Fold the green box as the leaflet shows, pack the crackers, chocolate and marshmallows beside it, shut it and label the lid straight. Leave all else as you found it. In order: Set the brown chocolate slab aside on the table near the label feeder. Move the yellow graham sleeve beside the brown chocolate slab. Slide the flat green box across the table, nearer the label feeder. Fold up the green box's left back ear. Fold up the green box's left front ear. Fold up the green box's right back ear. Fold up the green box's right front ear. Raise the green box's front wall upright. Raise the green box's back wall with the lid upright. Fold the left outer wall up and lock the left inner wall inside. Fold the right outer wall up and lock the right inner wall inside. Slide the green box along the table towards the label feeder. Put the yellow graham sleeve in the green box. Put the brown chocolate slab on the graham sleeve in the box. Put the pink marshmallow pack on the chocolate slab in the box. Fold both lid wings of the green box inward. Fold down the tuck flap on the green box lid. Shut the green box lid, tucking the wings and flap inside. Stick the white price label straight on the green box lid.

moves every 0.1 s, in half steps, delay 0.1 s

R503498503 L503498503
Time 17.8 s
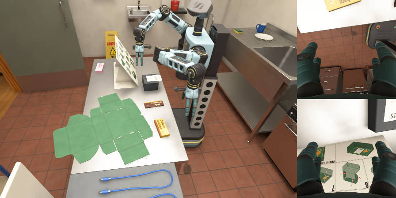C541 R487670560500600500499500400111t519434631i519566631m481566631r481434631e532597620 L559662422500600500501500600112t519566631i519434631m481434631r481566631e524620488

R503494503 L503494503
R503484503e499488499 L501484501e500486500
R501468501e499472499 L501468501e500470500
R501450501e499456499 L501450501e500454500
R503436503e500446497 L503436503e500444500
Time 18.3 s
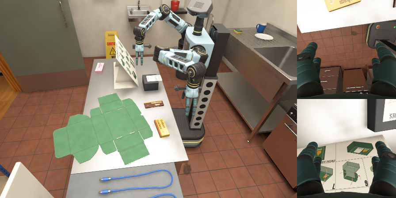C541 R487667560500600500499500400111t519434631i519566631m481566631r481434631e532593620 L559659422500600500501500600112t519566631i519434631m481434631r481566631e524616488

R503434503e501444499 L503432503e500442500
R503436503e500444497 L503436503e500442500
R503442503e499446499 L503440503e500444500
R501442501e499446499 L501442501e500444500
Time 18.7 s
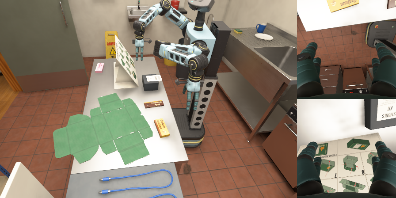C541 R487656560500600500499500400111t519434631i519566631m481566631r481434631e532584620 L559649422500600500501500600112t519566631i519434631m481434631r481566631e524607488

R501444501e497446497 L501444501e500444500
R501442501e499444499 L503440503e500444500
R503442503e499444499 L503440503e500442500
R503442503e499444499 L503440503e500444500
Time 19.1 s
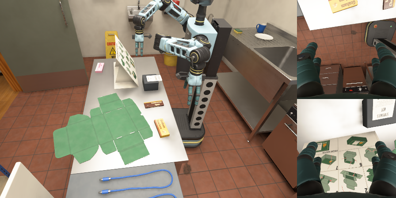C541 R487647560500600500500500400111t519434631i519566631m481566631r481434631e532575620 L559640422500600500501500600112t519566631i519434631m481434631r481566631e524597488

R503448503e497446497 L503448503e499446501
R503460503e497454497 L503460503e499454501
hold
hold
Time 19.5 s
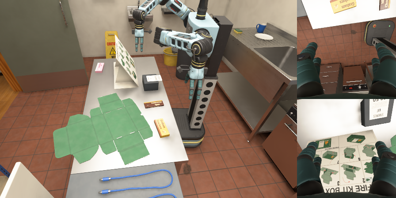C541 R487639560500600500499500400111t519434631i519566631m481566631r481434631e532567620 L559632422500600500501500600112t519566631i519434631m481434631r481566631e524590488

hold
L501496501
hold
hold
hold
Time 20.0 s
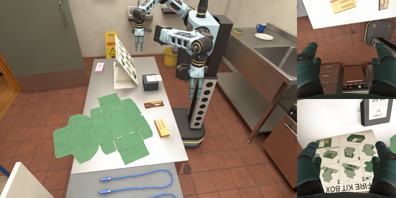C541 R487639560500600500500500400111t519434631i519566631m481566631r481434631e532566620 L559631422500600500501500600112t519566631i519434631m481434631r481566631e524589488

B500502500
B500507501
B500514502
B500521504
B500528505
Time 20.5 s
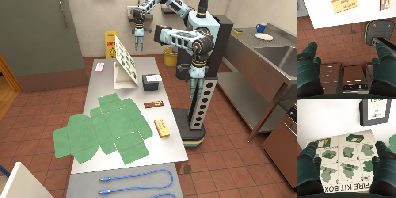C541 R487639556500600500500500400111t519434631i519566631m481566631r481434631e532566614 L560631419500600500500500600112t519566631i519434631m481434631r481566631e524589482

B500534506
B500540507
B500546508
B500550509
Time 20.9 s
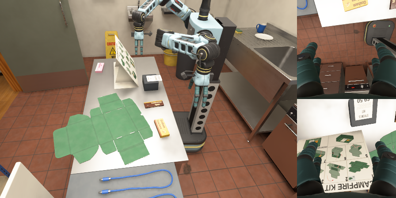C541 R487639538500600500502500400111t519434631i519566631m481566631r481434631e531566596 L563631402500600500498500600112t519566631i519434631m481434631r481566631e526589464

B500554509
B500557510
B499560510
B499562511
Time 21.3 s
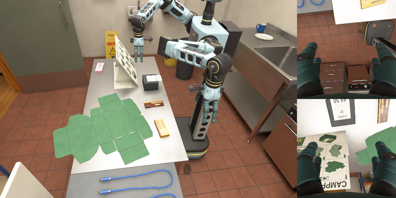C541 R488639512500600500505500400111t519434631i519566631m481566631r481434631e530566570 L567631378500600500496500600112t519566631i519434631m481434631r481566631e529589438

R504498501 B499563511
B500563511
B500563511
B500561510
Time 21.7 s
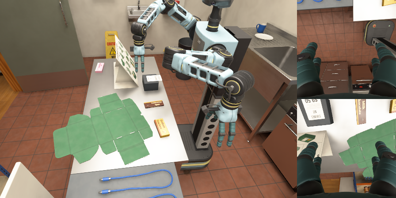C541 R491639481500600500508500400111t519434631i519566631m481566631r481434631e530566541 L574631350500600500492500600112t519566631i519434631m481434631r481566631e533589409

B500559510
B500555510
B500552509
B499547508
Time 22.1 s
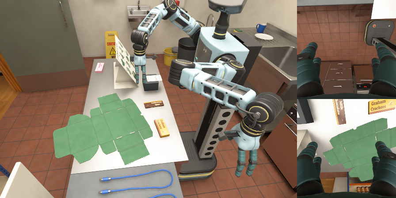C541 R493639453500600500511500401111t519434631i519566631m481566631r481434631e531566516 L580631324500600501489499599112t519566631i519434631m481434631r481566631e538589384

B499542507
B500536506
B500530505
B500524504
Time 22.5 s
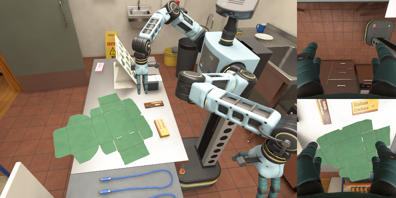C541 R496638434500600500513500401111t519434631i519566631m481566631r481434631e532566499 L585631307500600501487499599112t519566631i519434631m481434631r481566631e541589367

B500517503
B500510502
hold
hold
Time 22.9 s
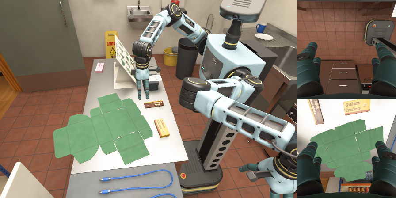C541 R496639427500600500513500401111t519434631i519566631m481566631r481434631e532566493 L587631300500600501487499599112t519566631i519434631m481434631r481566631e542589361

hold
hold
hold
hold
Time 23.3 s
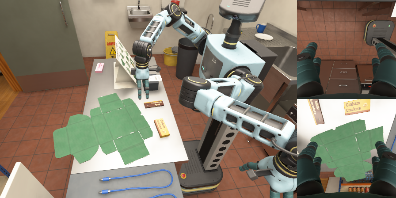C541 R496639428500600500513500401111t519434631i519566631m481566631r481434631e532566493 L587631301500600500487500599112t519566631i519434631m481434631r481566631e543589361

R504500499499498499500
R511504494489494494500
R523510480476486487500e491510514
R536516459459476478500e486516522
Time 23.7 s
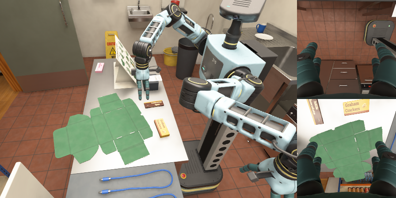C541 R497639426502600497515497401111t519434631i519566631m481566631r481434631e532567494 L587631301500600500487500599112t519566631i519434631m481434631r481566631e543589361

R547514440441470474500e483520531
R552504421423468472500e477528545
R546486413404472476500e474536556
R528466411390482485500e472544566
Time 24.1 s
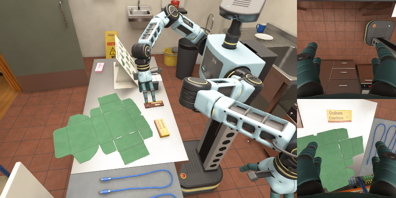C541 R505641415519593468528463411111t519434631i519566631m481566631r481434631e529570500 L587631301500600500487500599112t519566631i519434631m481434631r481566631e543589361

R497450422383500497500e472554577
R455446443388524511500e476560585
R413456479404550524500e481568592
R375486524430572532500e488572593
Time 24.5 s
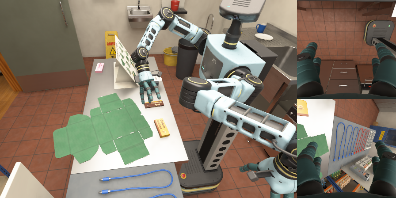C541 R504633401520556420528418449111t519434631i519566631m481566631r481434631e525578513 L587631301500600500487500599112t519566631i519434631m481434631r481566631e543589361

R360534575466588534500e495574595
R370592621508592528500e502574591
R409642659549584519500e509574586
R465674679581564502500e513566574
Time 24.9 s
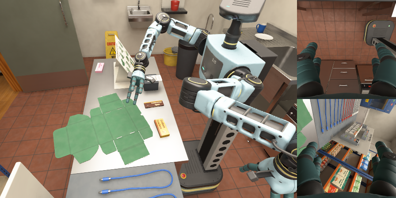C541 R481638411472539412522414454111t519434631i519566631m481566631r481434631e525590528 L587631301500600501487500599112t519566631i519434631m481434631r481566631e543589361

R526680684599540487500e516556562
R578666678606514474500e515548547
R615640667604492463500e515540538
R637608652597476456500e512532530
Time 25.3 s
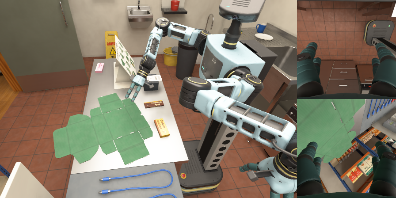C541 R483666440458576451504448415111t519434631i519566631m481566631r481434631e527598537 L587631301500600500487500599112t519566631i519434631m481434631r481566631e543589361

R643578635584466452500e511528523
R634550615570462451500e508524517
R615530595554464455500e508522514
R590516572540470464500e506516511
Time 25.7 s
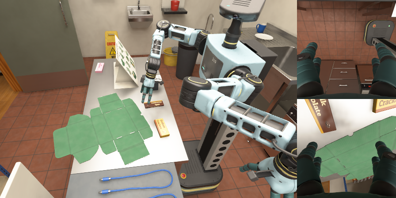C541 R505679462485598486513488402111t519434631i519566631m481566631r481434631e530602542 L587631301500600500487500599112t519566631i519434631m481434631r481566631e543589361

R562508549526480475500
R535502527514488486500
hold
hold
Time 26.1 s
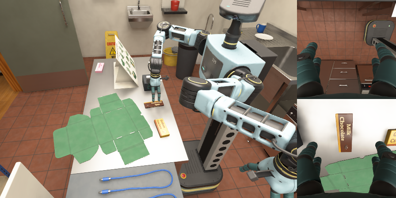C541 R515681470499600499523499403111t519434631i519566631m481566631r481434631e530604543 L587631301500600500487500599112t519566631i519434631m481434631r481566631e543589361

R504498501501500499500
hold
R501498501
hold
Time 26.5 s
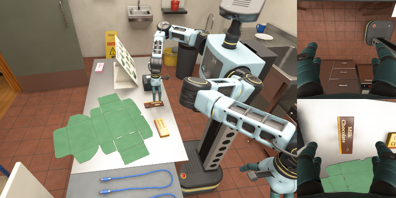C541 R515681471500600500524500403111t519434631i519566631m481566631r481434631e530604542 L587631301500600500487500599112t519566631i519434631m481434631r481566631e543589361

L501500501500502500500
L501500501499504499500
L501502499496508499500e494518503
L501502496493512496500e493530501
L501504493492518494500e490538504
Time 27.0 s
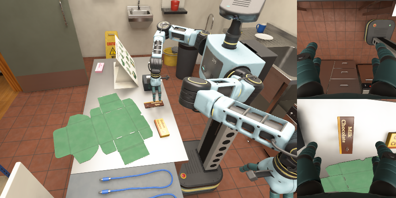C541 R515681471500600500524500403111t519434631i519566631m481566631r481434631e530604542 L587631301501600499489501599112t519566631i519434631m481434631r481566631e542591361

L500506492490524493500e491544503
L499506490489530491500e491554503
L499508487486534489500e491562506
Re499498499 L497508486485540487500e493572507
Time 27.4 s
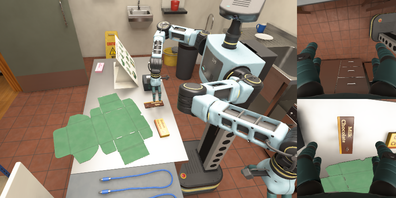C541 R515681471500600500524500403111t519434631i519566631m481566631r481434631e530603542 L587632299505600493503507600112t519566631i519434631m481434631r481566631e541599362

L496510484483546483500e496582510
L495510483483554480500e501590507
L492512480482560476500e506598511
L489514480482568473500e513604513
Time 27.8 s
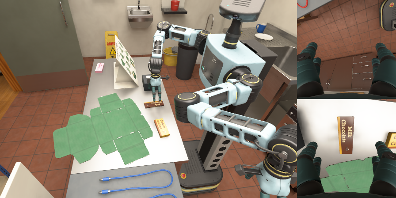C541 R515681471500600500524500403111t519434631i519566631m481566631r481434631e530603542 L586634296511598482530514594112t519566631i519434631m481434631r481566631e540613363

L486516480483574469500e521614516
L483518483485582464500e532618516
L479522484488590459500e542622517
L473528487491598453500e553624520
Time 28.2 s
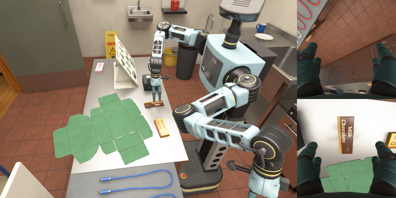C541 R515681471500600500524500403111t519434631i519566631m481566631r481434631e530603542 L583637292518593467568513572112t519566631i519434631m481434631r481566631e545631365

L470534493494604448500e568624523
L466542500499612442500e583624525
L463550508502618436500e597618528
L459560518508626431500e613612530
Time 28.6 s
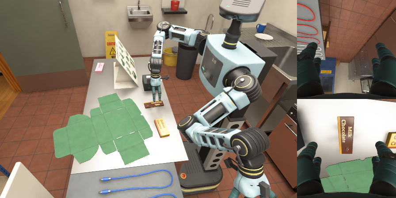C541 R515681471500600500524500403111t519434631i519566631m481566631r481434631e530603542 L578642290521586453597489522112t519566631i519434631m481434631r481566631e557651369

L447564529509632424500e627604530
L416556543507638415500e637588523
L373532556495630418500e622562510
L338508572482610430500e591536495
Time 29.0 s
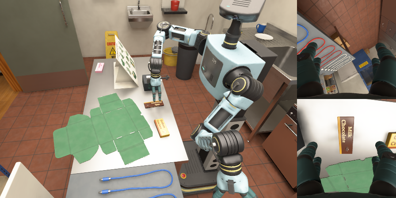C541 R515681471500600500524500403111t519434631i519566631m481566631r481434631e530604542 L568651294518579441573449454112t519566631i519434631m481434631r481566631e578667373

L321490588470590446500e557516484
L318486608461574460500e537506478
L327494629457570467500e529502475
L343508648452570468500e527498473
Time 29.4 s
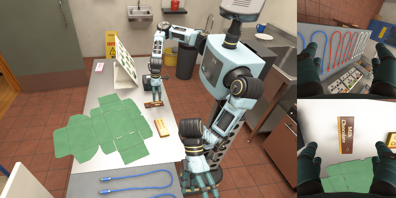C541 R515681471500600500524500403111t519434631i519566631m481566631r481434631e530604542 L539650307507563423523424440112t519566631i519434631m481434631r481566631e586669370

L357514657442576467500e529496464
L364500655421590459500e530486445
L360468654383610446500e531470411
L357438659340626427500
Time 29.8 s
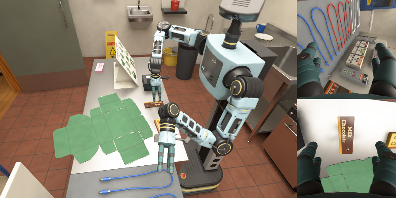C541 R515681471500600500524500403111t519434631i519566631m481566631r481434631e530603542 L514650331481534408483406469112t519566631i519434631m481434631r481566631e591667362

L369440681299632411500
L403486707271626402500
L452564717252618404500e539370351
L503640698252614415500e534354366
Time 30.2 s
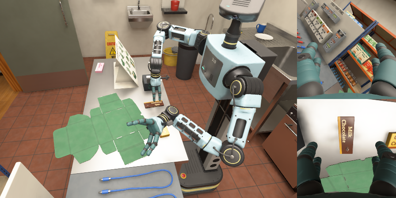C541 R515681471500600500524500403111t519434631i519566631m481566631r481434631e530604542 L492641361421472445460456580112t519566631i519434631m481434631r481566631e596654341

L536678649275612429500e523350389
L537666590317604441500e508362417
L514616537363592449500e492384443
L483552503403576452500e478404463
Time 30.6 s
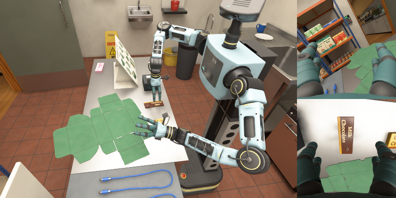C541 R515681471500600500524500403111t519434631i519566631m481566631r481434631e530603542 L494667387405494530518568571112t519566631i519434631m481434631r481566631e598633326

L461496480428558452500e473418473
L455458463443542453500e473428481
L462430450451532453500e475430486
L475420432454520453500e483438488
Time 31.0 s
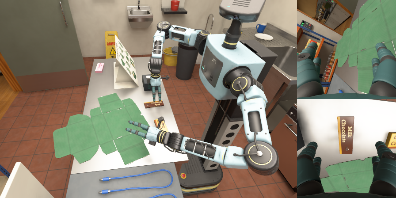C541 R515681471500600500524500403111t519434631i519566631m481566631r481434631e530603542 L489669386423534553555579528112t519566631i519434631m481434631r481566631e594620322

L491412416455510454500e489442491
L511410411457504456500e496448493
L527410410454502458500e497450494
L543422418451506461500e496456496
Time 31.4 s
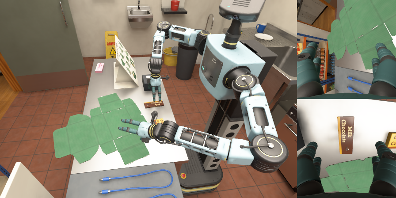C541 R515681471500600500524500403111t519434631i519566631m481566631r481434631e530603542 L488656372439565546575566506112t519566631i519434631m481434631r481566631e594611321

L556442431445518467500e496462496
L567474454441538471500e490470498
L570508477439560475500
L569534494441576477500
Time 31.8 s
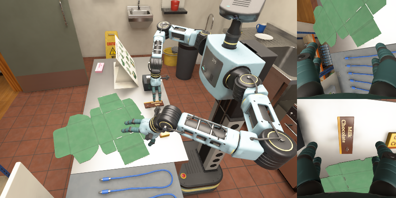C541 R515681471500600500524500403111t519434631i519566631m481566631r481434631e530603542 L498648361457585529584550478112t519566631i519434631m481434631r481566631e593606320

L565550504447586480500
L561556508454586481500
L556554506461584483500
L554548503466578483500
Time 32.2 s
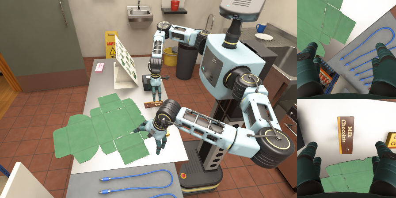C541 R515681471500600500524500403111t519434631i519566631m481566631r481434631e530603542 L508656361478596517567528431112t519566631i519434631m481434631r481566631e590607321

L550542499472570483500
L545536498476562484500
L540528495480552486500
L534522495485544487500
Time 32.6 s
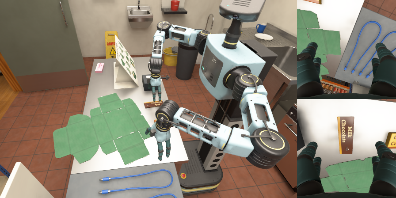C541 R515681471500600500524500403111t519434631i519566631m481566631r481434631e530603542 L516663361491599507537510408112t519566631i519434631m481434631r481566631e589608321

L530518493487536487500
L523514495490530490500
L518510496493522493500e493480499
hold
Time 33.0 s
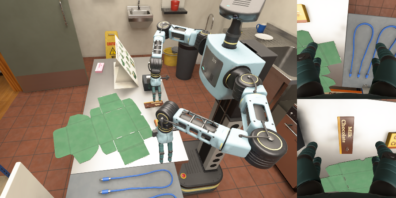C541 R515681471500600500524500403111t519434631i519566631m481566631r481434631e530603542 L521667359499600501518502402112t519566631i519434631m481434631r481566631e588608321

L507500499
L506500500499502499500
hold
L501498501
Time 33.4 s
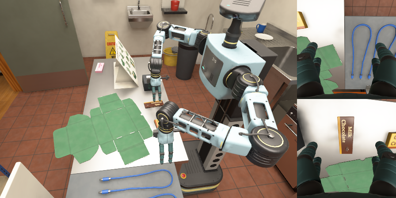C541 R515681471500600500524500403111t519434631i519566631m481566631r481434631e530603542 L522667359500600500513500401112t519566631i519434631m481434631r481566631e588605321

hold
hold
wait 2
L504498504
hold
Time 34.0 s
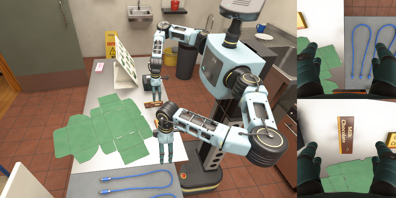C541 R515681471500600500524500403111t519434631i519566631m481566631r481434631e530603542 L522667359500600500513500401112t519566631i519434631m481434631r481566631e588605321

hold
hold
R503508503t500501500i500499500m500499500r500501500 L503498500
R504552504t500512500i500488500m500488500r500512500
R506602506
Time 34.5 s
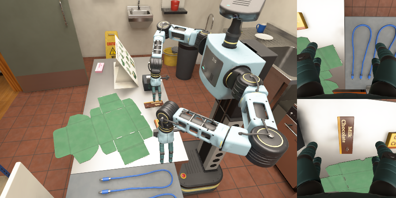C541 R515681471500600500524500403111t519435631i519565631m481565631r481435631e530604542 L522667359500600500513500401112t519566631i519434631m481434631r481566631e588605321

R506630506t500511500i500489500m500489500r500511500 L501498501
R504628504500500500500t500502500i500499500m500499500r500501500
R504590504t500504501i500494501m500494501r500506501e492538477
R504548501t500504500i500496500m500496500r500504500
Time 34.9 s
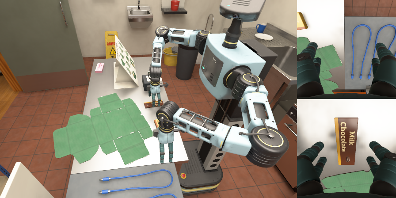C541 R515701471501600500523500403091t519447631i519554632m481554632r481446632e528613538 L522667359500600500513500401112t519566631i519434631m481434631r481566631e588605321

Rt500503499i500497499m500497499r500503499
R503504500t500502499i500498499m500498499r500502499
Rt500501500i500498500m500498500r500502500
Rt500506501i500490501m500490501r500510501
